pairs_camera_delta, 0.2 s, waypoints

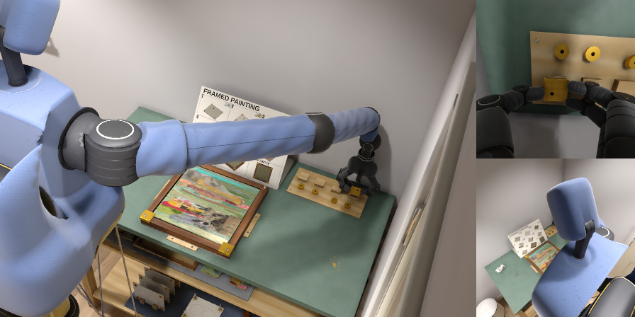R 459 126 2102, -5 72 70, -90 -33 27, 35, tips 0 -29 159, 15 28 160, -15 28 160. Base. Camera 1571, 5 -72 -70

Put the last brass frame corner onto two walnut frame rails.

position x=-1 y=-3 z=-3 rotation rx=-0.1 ry=-0.1 rz=+0.0 grip=-15 thumb thumb_x=+0 thumb_y=+3 thumb_z=-1 index index_x=+0 index_y=-3 index_z=+0 middle middle_x=+0 middle_y=-1 middle_z=-1 | base forward=+0 left=+0 turn_left=+0.0
